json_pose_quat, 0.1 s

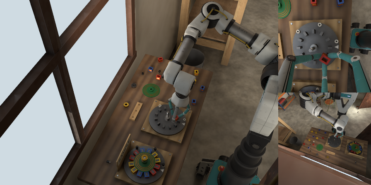R 405 72 102, 8 -4 -100, -90 42 -9, 22, tips 0 -17 198, 15 8 199, -15 9 199. Base. Camera 147 951 1386, 30 -56 -77, -89 -46 0
{"arm": {"position": [0.405, 0.072, 0.102], "rotation": [0.024, -0.537, 0.842, -0.038], "gripper": 0.022, "thumb": [0.000, -0.017, 0.198], "index": [0.015, 0.008, 0.199], "middle": [-0.015, 0.009, 0.199]}, "base": [0.000, 0.000, 0.000]}

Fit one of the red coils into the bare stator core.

{"arm": {"position": [0.399, 0.079, 0.073], "rotation": [0.025, -0.544, 0.838, -0.034], "gripper": 0.007, "thumb": [0.000, -0.009, 0.196], "index": [0.003, 0.002, 0.194], "middle": [-0.003, 0.003, 0.195]}}
